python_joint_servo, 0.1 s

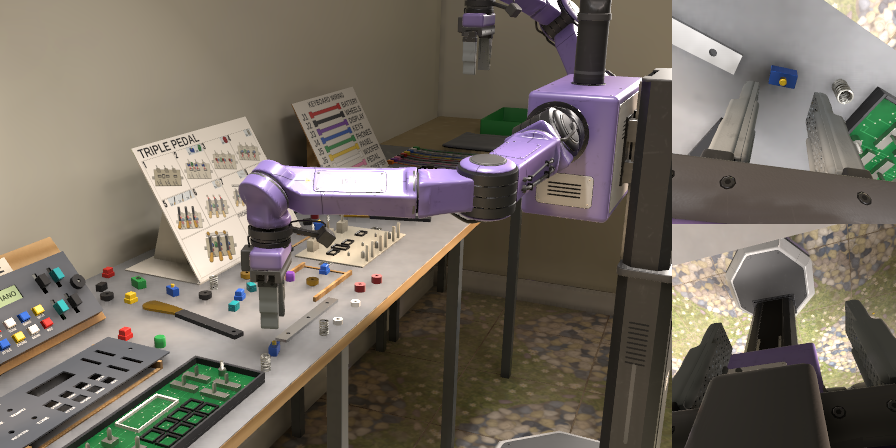R joints 142 43 86 109 87 135 -159, 334 -131 386, 0 0 -100, 0 -100 0, 94. L joints 147 95 35 69 -59 -110 32, 377 701 69, 0 0 -100, -36 93 0, 40. Torso joints 686. Base. Camera -287 1715 597, 45 -84 -30, -88 -47 0
right.servo_j([2.470, 0.759, 1.503, 1.909, 1.512, 2.352, -2.768])
right.gripper.move(0.094)
left.servo_j([2.571, 1.666, 0.606, 1.197, -1.038, -1.916, 0.565])
left.gripper.move(0.040)
torso.move(0.686)
base.move(0.000, 0.000, 0.000)

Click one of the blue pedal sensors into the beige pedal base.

left.servo_j([2.567, 1.665, 0.596, 1.197, -1.042, -1.898, 0.553])
